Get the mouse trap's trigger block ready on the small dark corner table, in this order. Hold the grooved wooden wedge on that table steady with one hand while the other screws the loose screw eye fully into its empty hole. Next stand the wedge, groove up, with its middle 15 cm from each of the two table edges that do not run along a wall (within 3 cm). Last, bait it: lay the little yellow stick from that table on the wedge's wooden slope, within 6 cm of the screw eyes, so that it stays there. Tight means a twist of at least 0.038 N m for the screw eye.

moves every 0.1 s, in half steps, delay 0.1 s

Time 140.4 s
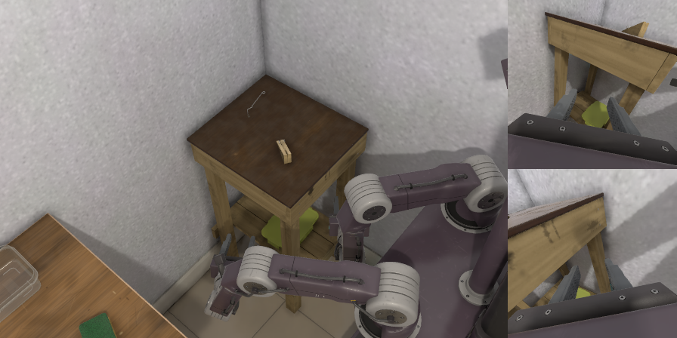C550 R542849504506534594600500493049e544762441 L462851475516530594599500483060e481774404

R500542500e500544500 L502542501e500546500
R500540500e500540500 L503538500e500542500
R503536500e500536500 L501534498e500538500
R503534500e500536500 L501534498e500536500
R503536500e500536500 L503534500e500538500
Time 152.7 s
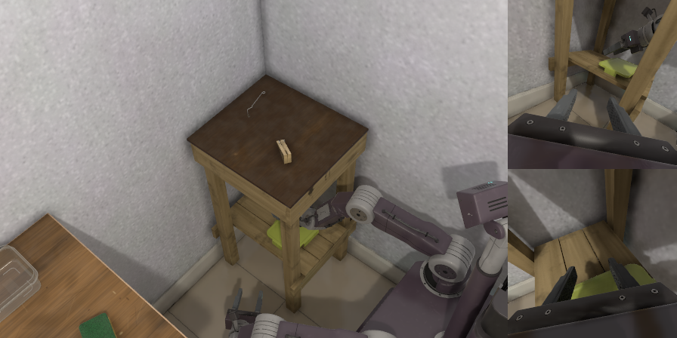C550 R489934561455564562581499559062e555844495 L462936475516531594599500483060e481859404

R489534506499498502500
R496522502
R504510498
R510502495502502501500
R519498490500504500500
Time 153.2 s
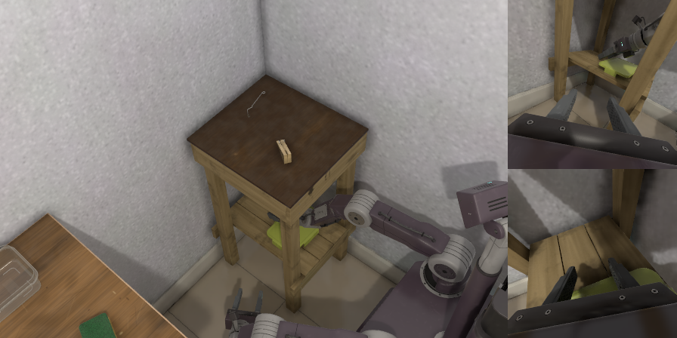C550 R487940562454565561580500560062e554849496 L462936475516531594599500483060e481859404

R529498485500506500500
R533498484500508500500
R534500482500508500500
R534500482500510500500
R537502482500510500500
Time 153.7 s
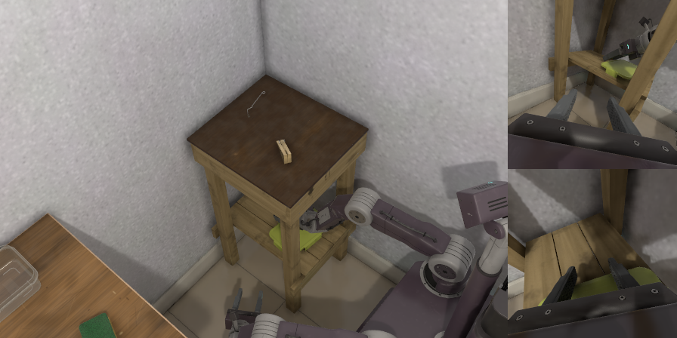C550 R494940559457564564583499556062e554845495 L462936475516531594599500483060e481859404

R537502482498512499500
R536500481498512499500
R536500481500514500500
R536500481500516500500
R531500482499516502500
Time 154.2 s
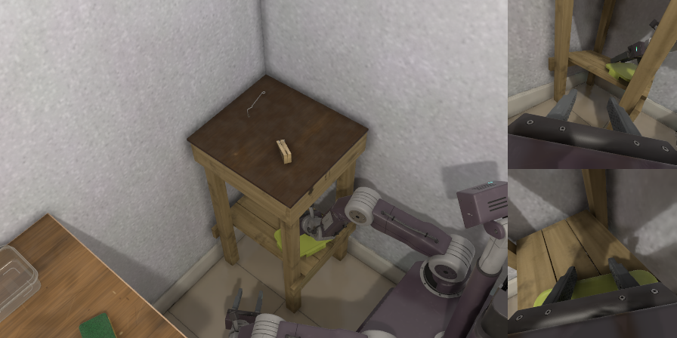C550 R504940553465564569589499546062e553840491 L462936475516531594599500483060e481859404

R526500485500512500500
R519500490500508500500
R514500493498506499500
hold
hold
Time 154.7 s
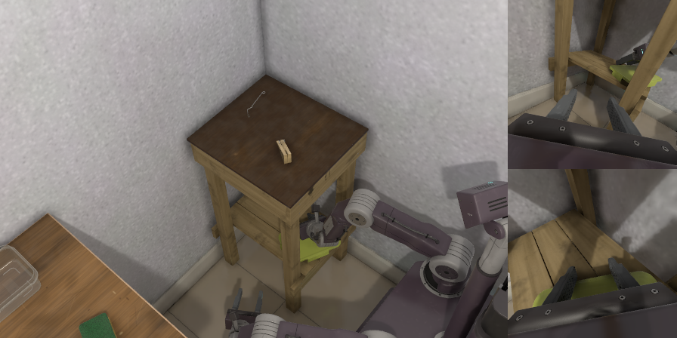C550 R509940550471564571592500538062e553839489 L462936475516531594599500483060e481859404

hold
R500486500
R502474501502500501496
R508458494507496498500
R517454483512492492488
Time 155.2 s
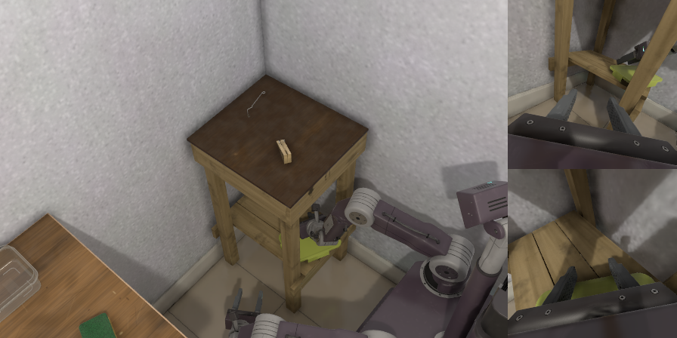C550 R509938550471564571592500538062e553836489 L462936475516531594599500483060e481859404

R527460466519486487500
R536472452526482485492
R542476446529480485500
R543478445530480484494
R542480449530482484500
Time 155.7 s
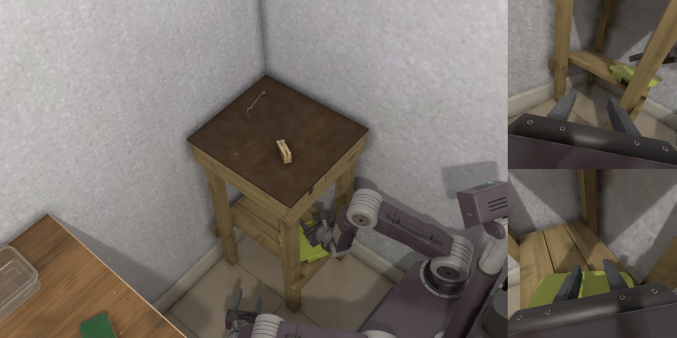C550 R517928539467553578585480549036e552830480 L462936475516530594599500483060e481859404

R539486452529482482500
R533492462527484478500
R527498473528488474500
R524502479527490473500
R524504479527488473496
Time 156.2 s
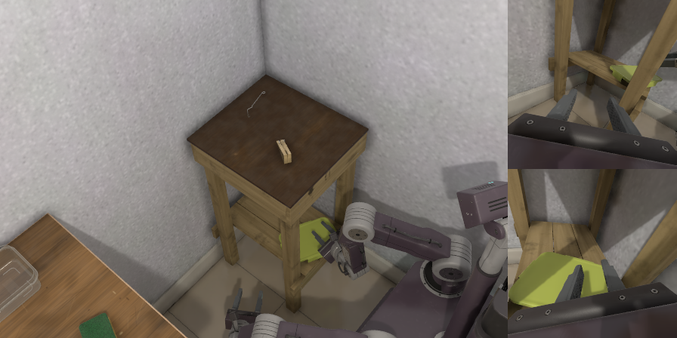C550 R525926530464540584572455553036e548834473 L462936475516531594599500483060e481859404

R524504479525488474500
R521504479525488474500
R521502479525488474500
R523502480525488474500
R524502479525490474500
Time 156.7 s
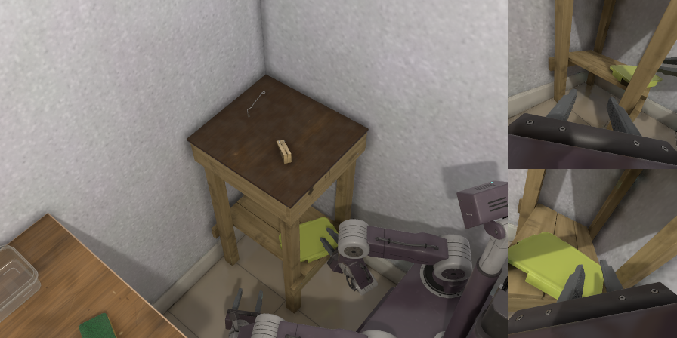C550 R531927524463530588552428546032e543844465 L462936475516531594599500483060e481859404

R523504477525490474497
R521504479524488473500
R523504480524488473500
R521504482527488473500
R517508483525488474500
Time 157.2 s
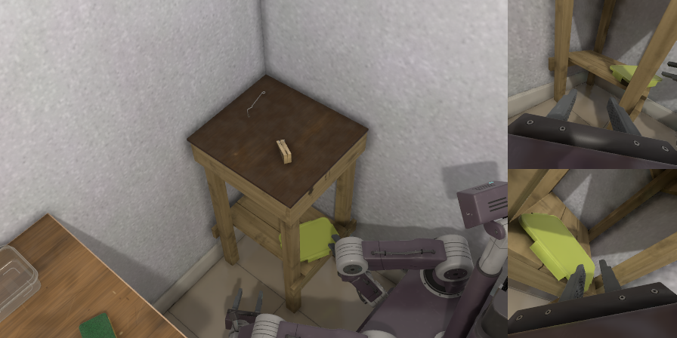C550 R536928518460520589527409532029e541855457 L462936475516531594599500483060e481859404

R512524489528490477500
R507540495530492481500
R503548500529494482500
R500546503526496485500
R500534503516496490500
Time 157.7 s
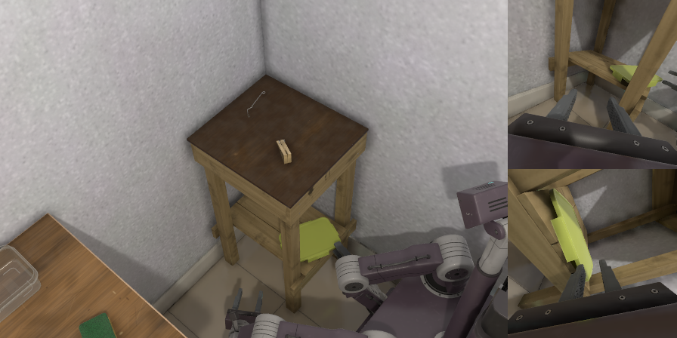C550 R539936516455504589504400506029e544878454 L462936475516531594599500483060e481859404

R502522501510496495500
R502510501
R502504501501500498500
hold
hold
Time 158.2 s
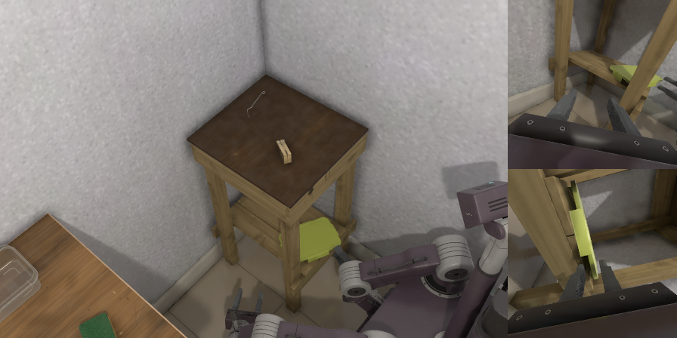C550 R539941516453499588500400499029e545883455 L462936475516531594599500483060e481859404

hold
R496498507500500500496
R492498515
R490498518
R491498516
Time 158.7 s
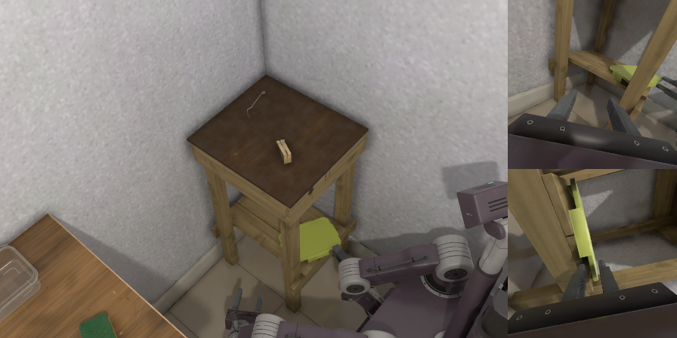C550 R537941519454499589500400499025e545882459 L462936475516531594599500483060e481859404

R492498515
R495498509
R496500505
hold
hold
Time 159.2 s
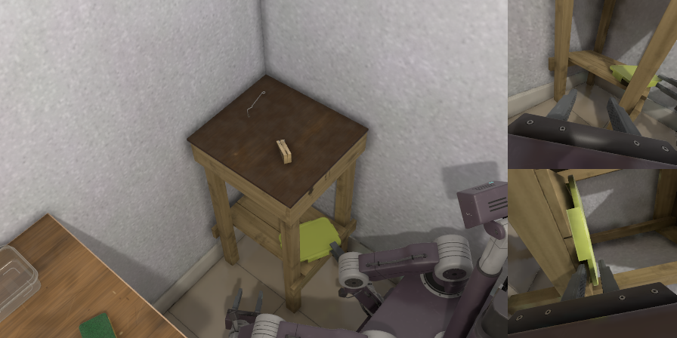C550 R536941521454499589500400499025e545882462 L462936475516531594599500483060e481859404

R503498500500500500496
hold
hold
R500500500499500502496
hold
R500498500500500500496
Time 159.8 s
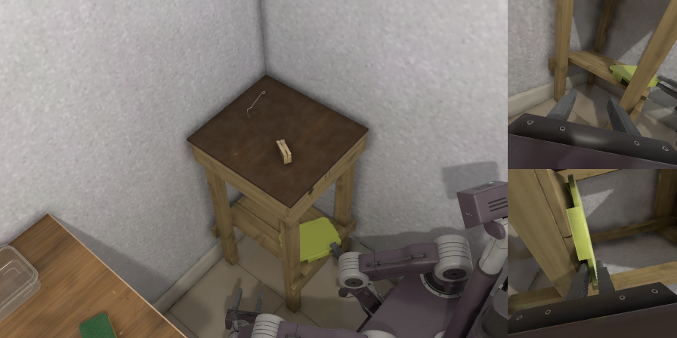C550 R536941521454500589500400499017e545882462 L462936475516531594599500483060e481859404

hold
R503498500500500500496
hold
R500500500500500500497
hold
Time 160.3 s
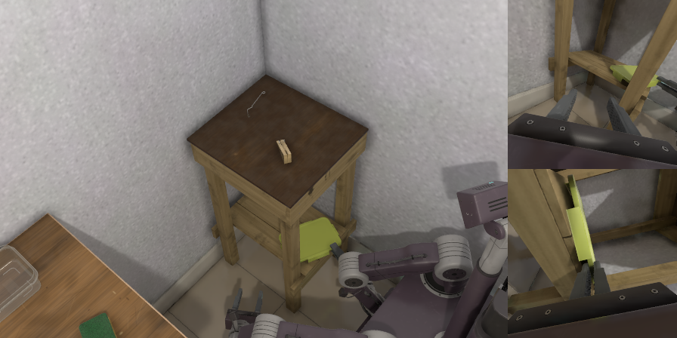C550 R536941521453500589500400500008e545882462 L462936475516531594599500483060e481859404

hold
hold
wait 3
R502494501
R502490501
R501488498
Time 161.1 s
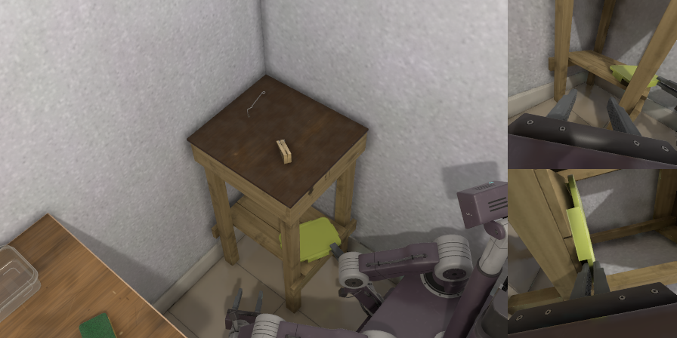C550 R536940521454500589500400499007e545881463 L462936475516531594599500483060e481859404

R501486498
R500486500
R500488500
R500492500
hold
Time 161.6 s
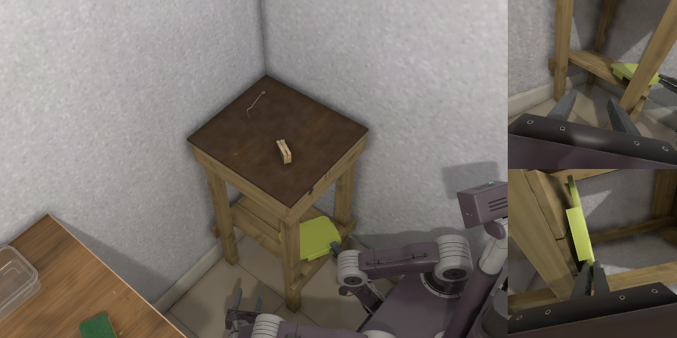C550 R536937521453500589499400500007e544879462 L462936475516531594599500483060e481859404

hold
hold
R500488503497500500500
R499476507494498498500
R495456514490498496500
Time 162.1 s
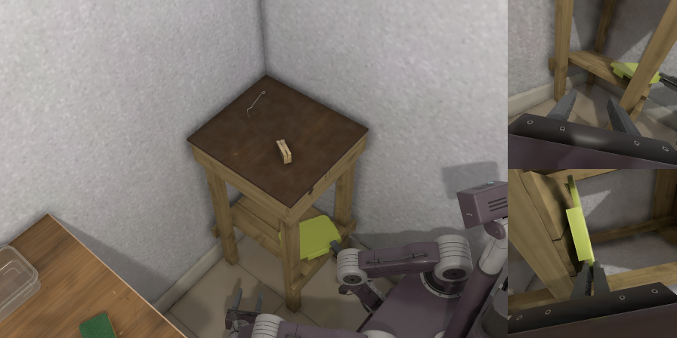C550 R536936521453501588499400501007e544877463 L462936475516531594599500483060e481859404

R493442518486500495500
R492444515480502504500
R491456511476502516500
R489468509472504523500
R489474506472504526500
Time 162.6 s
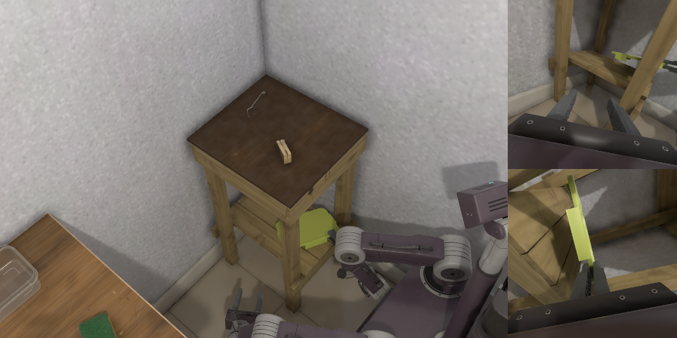C550 R534924525453515587504402519007e542857469 L462936475516530594599500483060e481859404

R490478505472506526500
R490480502473506524500
R490482499475506526500
R490484496473508527500
R492488493473510527500
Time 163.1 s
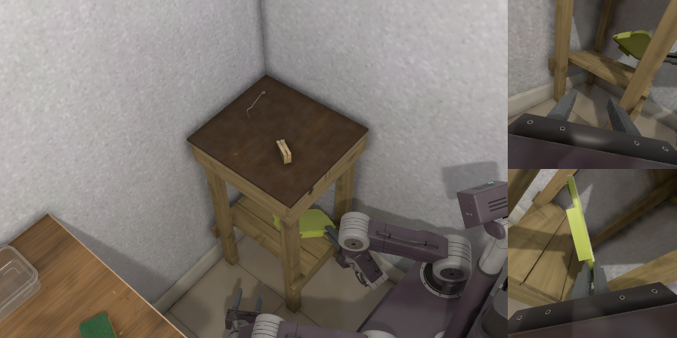C550 R531918525453526584530415543007e546840471 L462936475516530594599500483060e481859404

R492490491476512527500
R494492489476512527500
R492492488476512527500
R493494486476512527500
R493494486476512527500
